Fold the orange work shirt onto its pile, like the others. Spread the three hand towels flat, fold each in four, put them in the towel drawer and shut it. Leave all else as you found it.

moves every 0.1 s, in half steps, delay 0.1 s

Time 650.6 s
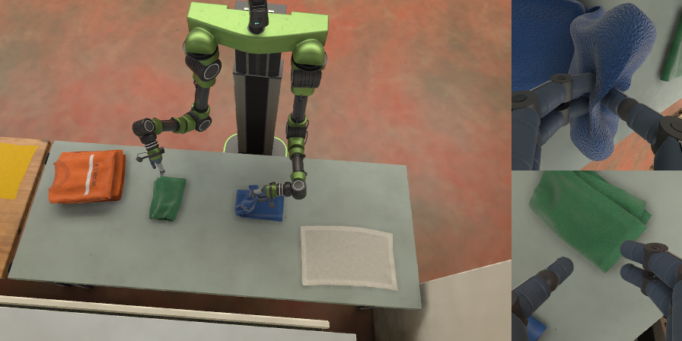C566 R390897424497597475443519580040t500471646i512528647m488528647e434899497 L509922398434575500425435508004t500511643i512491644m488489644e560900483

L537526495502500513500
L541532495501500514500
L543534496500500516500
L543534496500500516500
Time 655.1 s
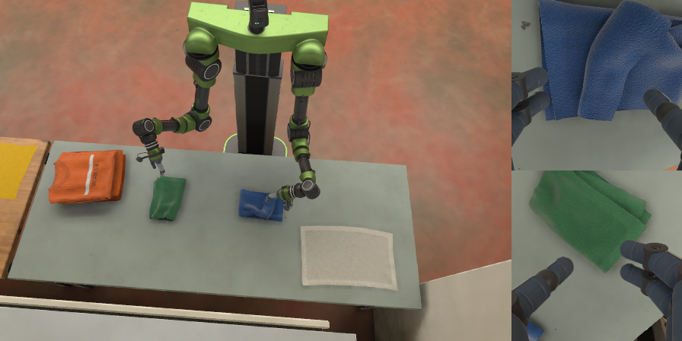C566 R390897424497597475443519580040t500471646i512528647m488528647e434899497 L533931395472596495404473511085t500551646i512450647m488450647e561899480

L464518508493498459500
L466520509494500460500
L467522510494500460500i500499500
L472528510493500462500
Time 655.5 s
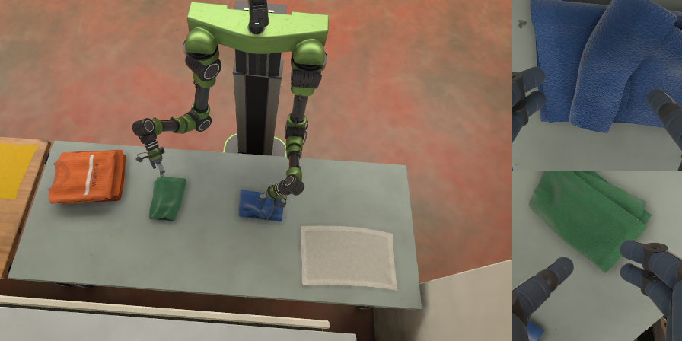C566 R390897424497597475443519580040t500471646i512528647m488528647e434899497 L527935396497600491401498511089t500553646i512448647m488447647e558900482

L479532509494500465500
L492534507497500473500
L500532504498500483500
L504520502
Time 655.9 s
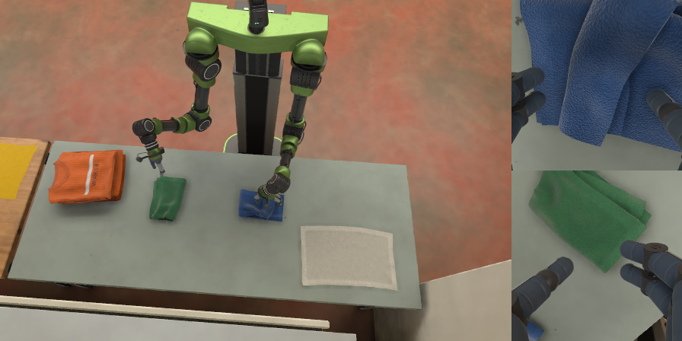C566 R390897424497597475443519580040t500471646i512528647m488528647e434899497 L525941397515598488402516510089t500554646i512448647m488447647e556900483

L504510502
hold
hold
hold
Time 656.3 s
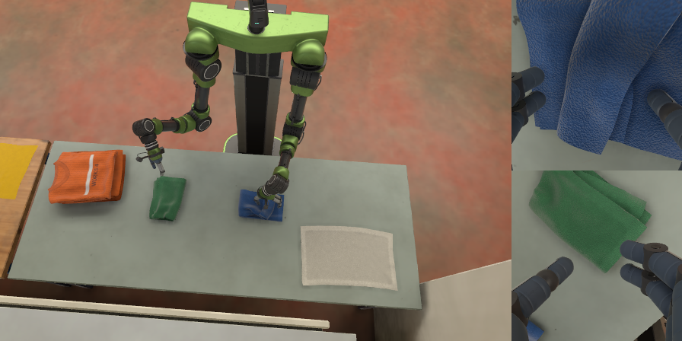C566 R390897424497597475443519580040t500471646i512528647m488528647e434899497 L525942397516598488402517510090t500554645i512448647m488447647e556900484

L509500500
L517500498
L529500497
L539500496
L544500494
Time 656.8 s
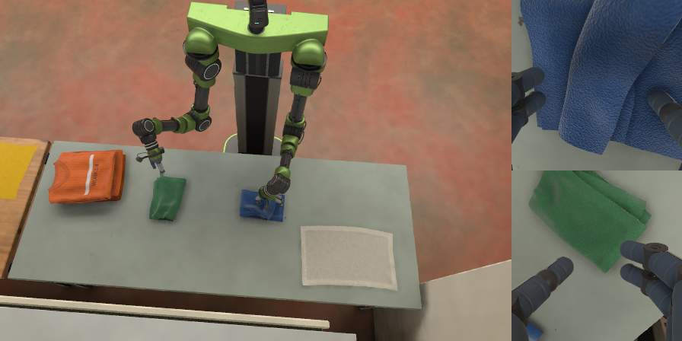C566 R390897424497597475443519580040t500471646i512528647m488528647e434899497 L528942396515598488402517510090t500555645i512448647m488447647e556900484

L544500494
L544498494
L544498494t500498500
L544500494
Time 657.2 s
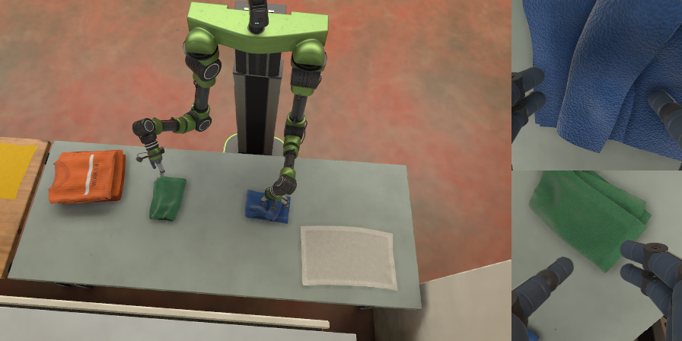C566 R390897424497597475443519580040t500471646i512528647m488528647e434899497 L536942395515598488402517510090t500555645i512448647m488447647e558900484

L545500493
L545500493
L543500492500500500500
L543500492
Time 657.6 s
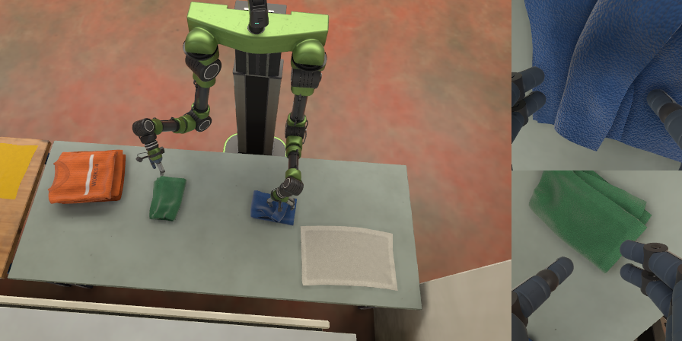C566 R390897424497597475443519580040t500471646i512528647m488528647e434899497 L544942393515598488402517510089t500554645i512447647m488447647e559900483

L544500490501500503500
L544500490
L544500490
L543500492499500502500
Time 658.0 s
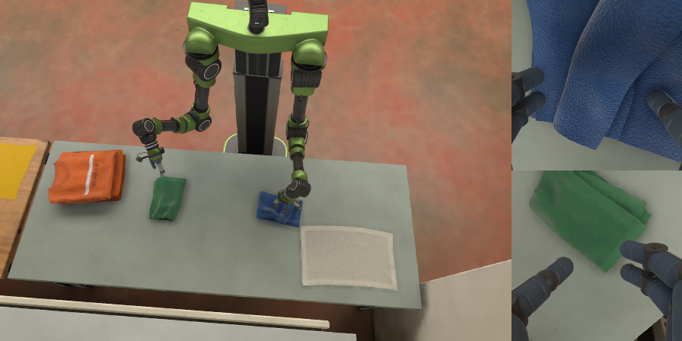C566 R390897424497597475443519580040t500471646i512528647m488528647e434899497 L551942391514598489402515511089t500554645i512447647m488447647e560899481

L542498491
L541490493501500503500t500499501
L536480492500500504500
L531472494502500505500
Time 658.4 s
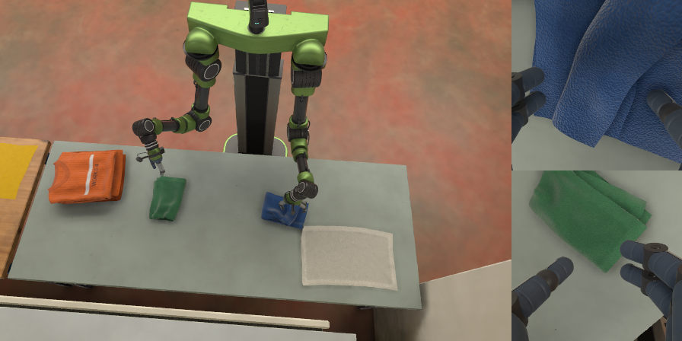C566 R390897424497597475443519580040t500471646i512528647m488528647e434899497 L558941390512599488401513511089t500554646i512447647m488447647e562899478

L528468495501500507500t500501500
L523470496
L517476498500500504500
L509486500
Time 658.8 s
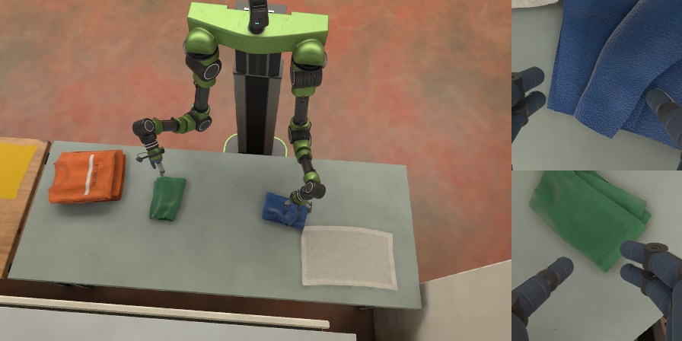C566 R390897424497597475443519580040t500471646i512528647m488528647e434899497 L563936388508599489401509511089t500554646i512447647m488447647e563898476

L504492500
hold
hold
hold
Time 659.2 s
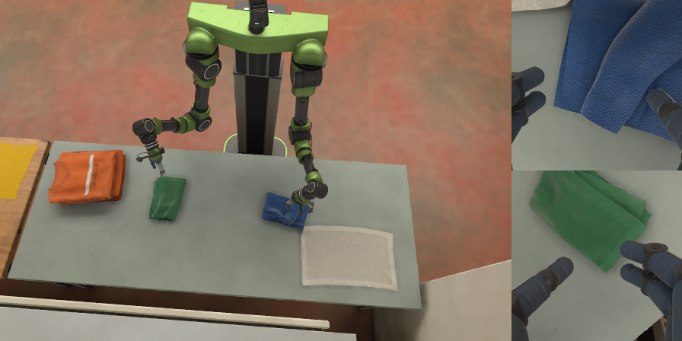C566 R390897424497597475443519580040t500471646i512528647m488528647e434899497 L564935388508599489401509511090t500554646i512447647m488447647e563898475

R517502498501500498500
R535508494500500496500t500501500m500499500 L499500502
R560514490501500494500i500499500 L497500501498500499500
R577518488502500492500
R587520486504500493500t500501500i500498500m500499500 L497498501496500498500
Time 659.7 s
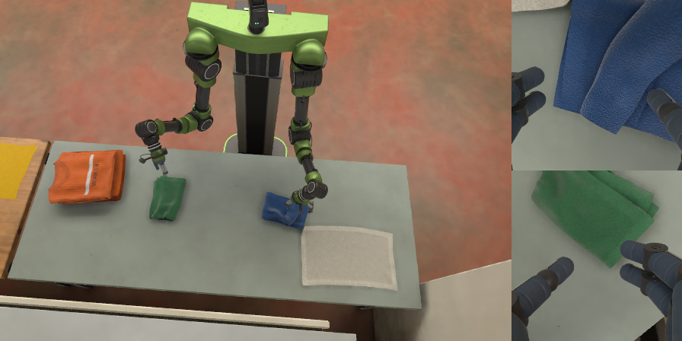C566 R397899423500597476444520580039t500471646i512528647m488527647e439899499 L563935388508599489401509511090t500554646i512447647m488447647e563898476

R590522485504500493500i500499500 L497498501
R591522484503500490500t500505499i500497500m500497500 L497500501496500500500
R591524484503498490500t500501500i500499500m500499500 L497500501
R591524484503498490500t500504499i500497499m500497499 L497500501496500500500
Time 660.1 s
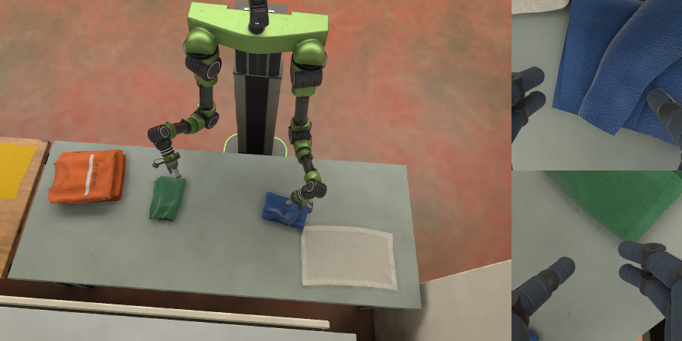C566 R414903419504597478445521581035t500474645i512526647m488526647e445900504 L563935388508599487401510511090t500554646i512447647m488447647e563898477

R591522484503498490500t500501500i500499500m500499500 L496498500
R591522484503500490500t500501500 L495498502496500498500
R591522484503500490500i500501500m500501500
R588522484503500490500i500499500m500499500 L497500501496502498500
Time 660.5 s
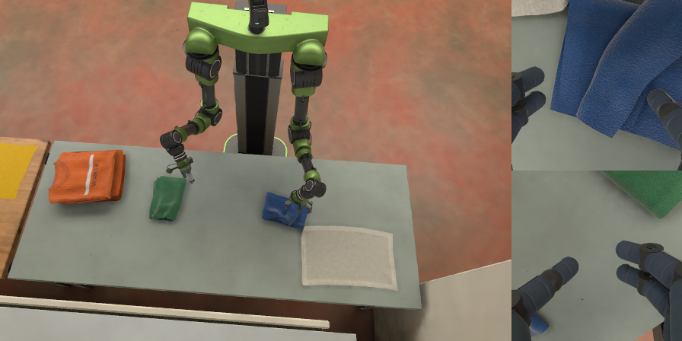C566 R430907416510598481446521581033t500475645i512525646m488525647e449901508 L562935388509598485401511510090t500554646i512447647m488447647e562899478

R588522484503500490500i500501500m500499500 L497498501
R589522483502500492500t500503499i500498499m500497499 L496498500
R591524484502500492500t500501500i500498500m500499500 L496498500498500499500
R591524484503498490500t500504499i500497500m500497500 L496500500496500498500
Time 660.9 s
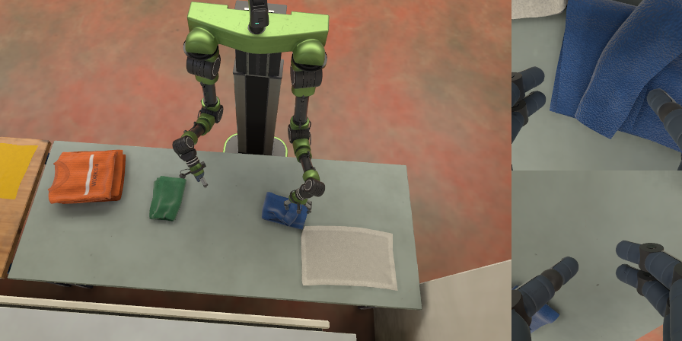C566 R446912413515597483447522582031t500476645i512524646m488523646e450901511 L561935387510598483401512511090t500554646i512447647m488447647e562899478

R591524484503498490500t500500501i500499501m500499501 L495500502
R589524483503498490500t500503500i500499500m500498500 L495500502496500500500
R589524483503498490500t500507498i500495499m500495499 L495500502496500500500
R587524482505498491500t500500501i500499500m500499500 L495500502495500497500
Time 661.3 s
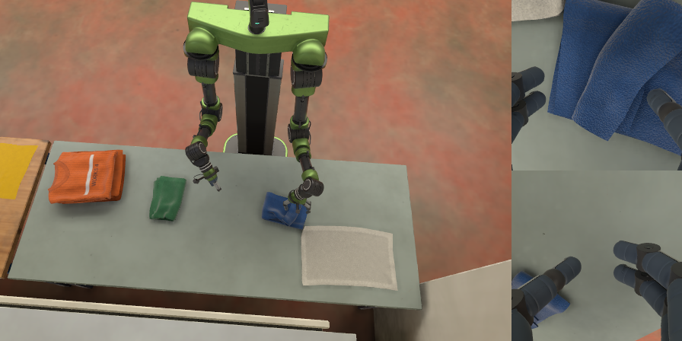C566 R463916409520597486447523582027t500478645i512523646m488522647e450901510 L561935387510598481401512511090t500554646i512447647m488447647e562899479

R587524482505498491500t500499500i500501500 L493500501
R588526480505500491500i500500501 L492498502496500498500
R588526480505500491500t500499500i500501500 L492498502496500500500
R588526480505498491500i500498500m500499500 L492500502494502499500
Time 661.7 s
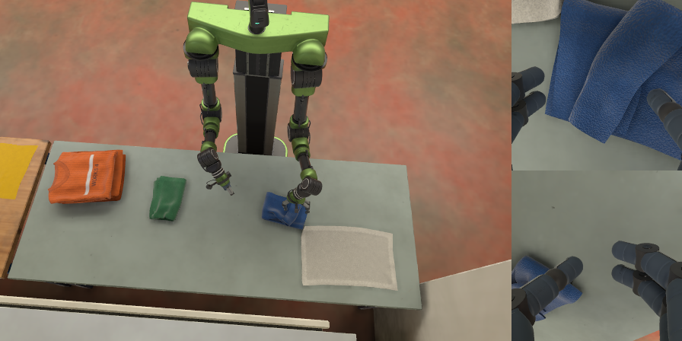C566 R479921406525596489448523582025t500479645i512522646m488520647e450901506 L559935387512597479402514511090t500554646i512447647m488447647e561899481

R589526483503498490500t500499500i500500501m500499500 L493500501
R589526483503498490500t500503499i500497499m500497499 L493500501496500498500
R589526483505498491500t500502500i500498500m500499500 L493500501496500498500
R587526482505498491500t500505499i500496499m500496499 L493500501495500497500
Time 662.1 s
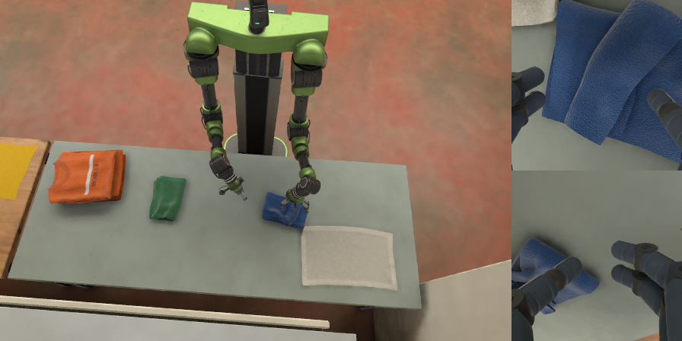C566 R495926402530595492448523582023t500479645i512520646m488519646e452900501 L558935387512596476402515511090t500554646i512447647m488447647e561899482

R587526482505498491500t500501501i500498501m500499501 L493500501
R587526482503498490500t500504499i500497499m500497499 L493500501496500498500
R585530482503498490500t500498501i500501501m500501501 L495504502496502498500
R578542486t500499500i500501500 L496512503494502499500
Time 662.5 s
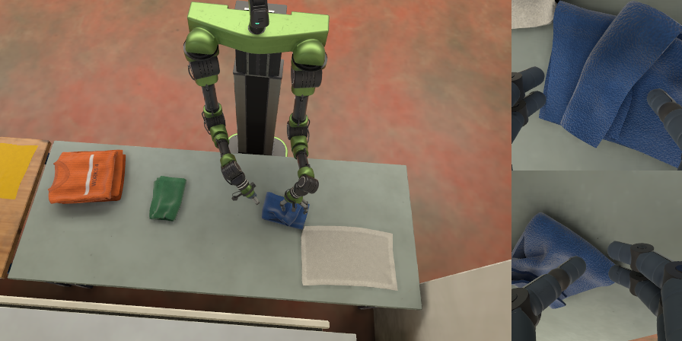C566 R511931398535594496448523582017t500483645i512517646m488517646e455899495 L557936387514596474402517510090t500554646i512447647m488447647e561900483

R568554489t500498501 L499522502491502500500
R554554493 L501524503490502501500
R539544496 L501520503493500501500
R522524498 L501512503496500500500
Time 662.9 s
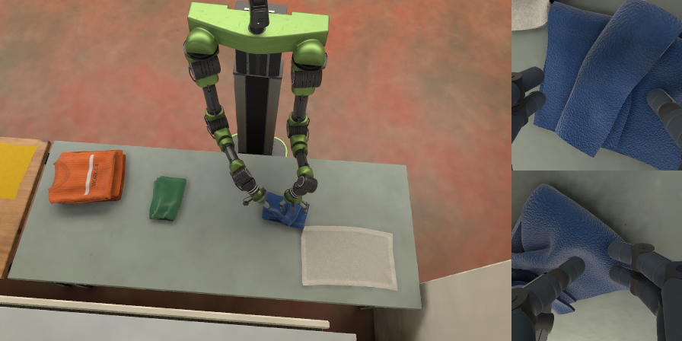C566 R523940396537593497448523582021t500481645i512518647m488518647e459898491 L557940387513594469402517511090t500554646i512447647m488447647e560900487

R508510502
hold
hold
hold
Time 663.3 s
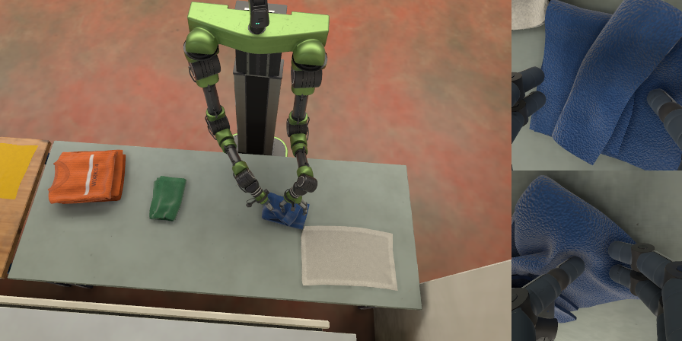C566 R525942396537593496448524582021t500481646i512518646m488518647e459898491 L557941387513594468402517511090t500554646i512447647m488447647e560900487

hold
hold
R497500501
R496500503
hold
hold
R499498502
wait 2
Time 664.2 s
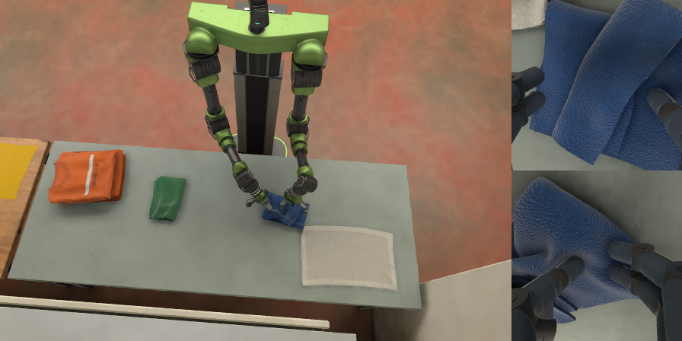C566 R524942396537593496448524582021t500481646i512518646m488518647e459898491 L557941387513594468402517511090t500554646i512447647m488447647e560900487

hold
R499500502
R499502502
hold
R502502501
R502502501
R502502501
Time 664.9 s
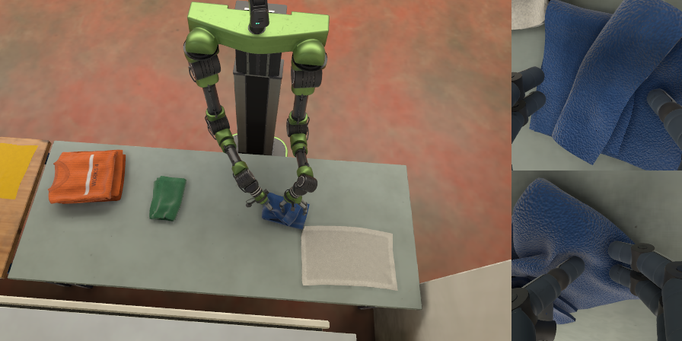C566 R525943396537593496448524582021t500481646i512518646m488518647e459898491 L557941387513594468402517511090t500554646i512447647m488447647e560900487

R501502503
R501502503i500499500
hold
hold
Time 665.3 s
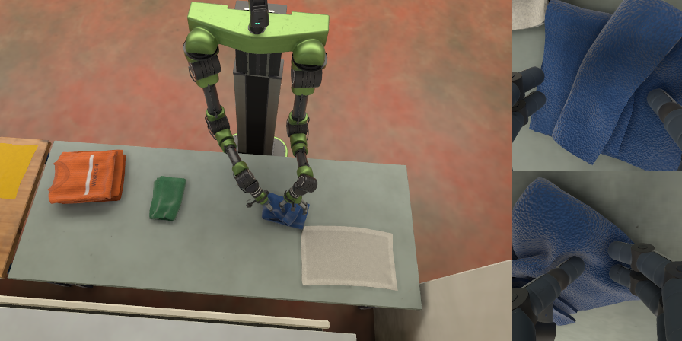C566 R525943396537593496448524582020t500481646i512518646m488518647e459898491 L557941387513594468402517511090t500554646i512447647m488447647e560900487

R499500502
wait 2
R499502502i500501501m500500499 L504498500
R497506501 L507496499
R491506504 L512496500
R484504505 L512498500
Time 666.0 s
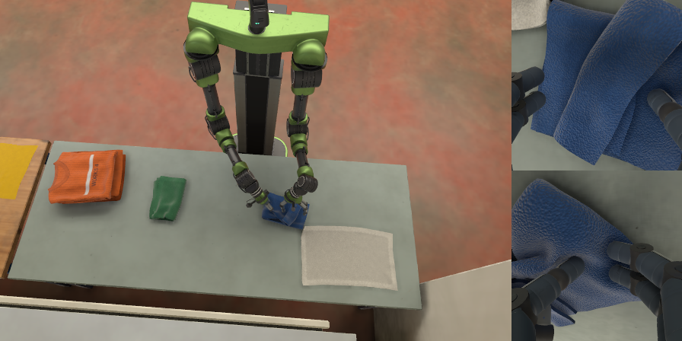C566 R525944396537593496448524582020t500481646i512517647m488518646e459898491 L558940386513594468402517511090t500554646i512447647m488447647e561900487

R476502507 L511498501
R473500508m500501501 L511498501
R472500510i500503501 L511498501
R471500507 L512498500
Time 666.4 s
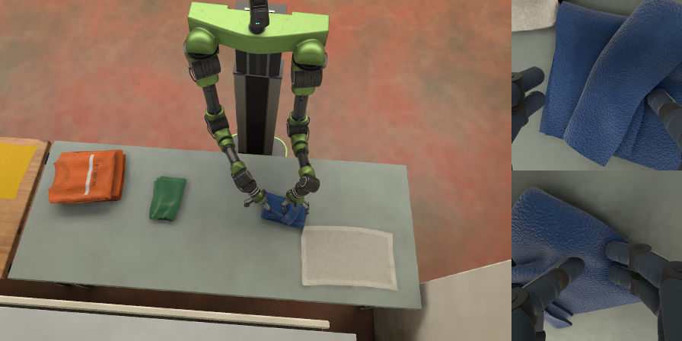C566 R521944397537593496448524582019t500481646i512516646m488517646e457899493 L560940386513594468402517511090t500554646i512447647m488447647e561900487

R471502507i500504501m500502501 L512498500
R473502508 L512498500
R473500508 L511498501
R471500507 L511498501
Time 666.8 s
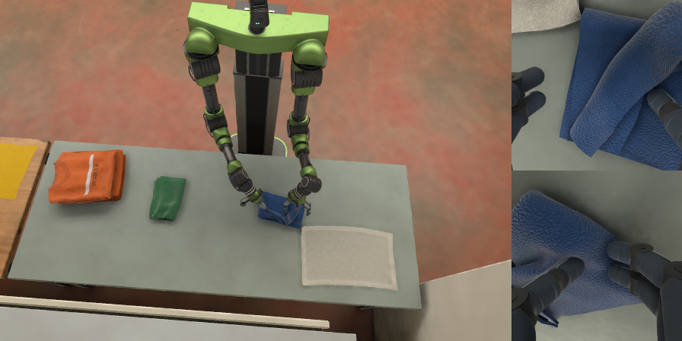C566 R516944398537593496448524582020t500480646i512518647m488517646e455899495 L562940386513594468402517511090t500554646i512447647m488447647e561900486

R473500508i500502500 L511496501
R473500508m500502501 L509496500
R473500508t500501500 L509498500
R471500507 L511498501
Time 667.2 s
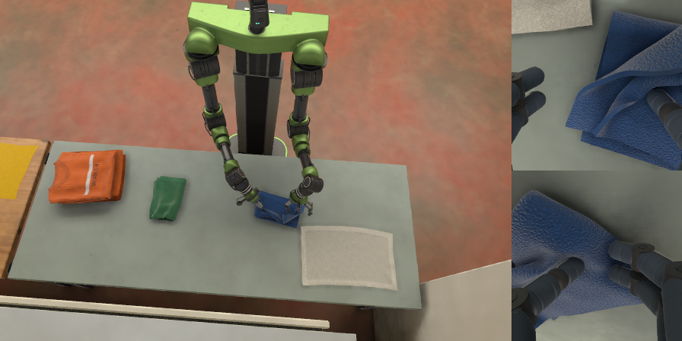C566 R511944399537593496448524582021t500480646i512519647m488518647e454900497 L564940386513594468402517511090t500554646i512447647m488447647e561900486

R473500508 L512498500
R473500508t500501499 L512498500
R473500508 L512498500
R473500508i500501500 L511498501
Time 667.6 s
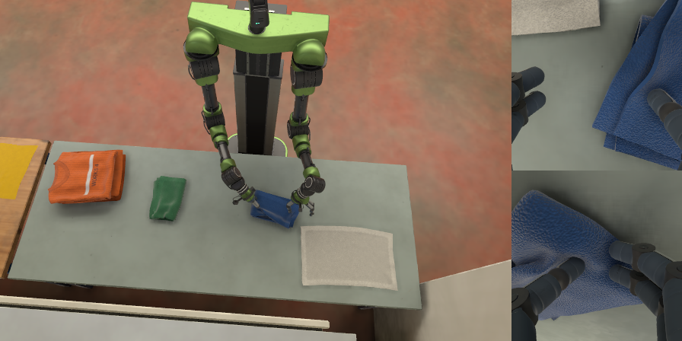C566 R507944400537593496448524582020t500481645i512519647m488518647e453900500 L567940385513594468402517511090t500554646i512447647m488447647e562900485

R477500505i500500501 L508498502
R482500504i500499500 L506498501
R489500503
hold
